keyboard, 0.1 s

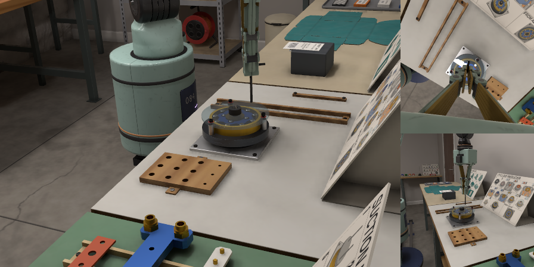R 91 408 1191, 0 100 0, 5 0 -100, 4. Base. Camera 1413, -3 43 90, 100 6 0

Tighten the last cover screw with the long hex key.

> d3 f1 s3 q9 x4
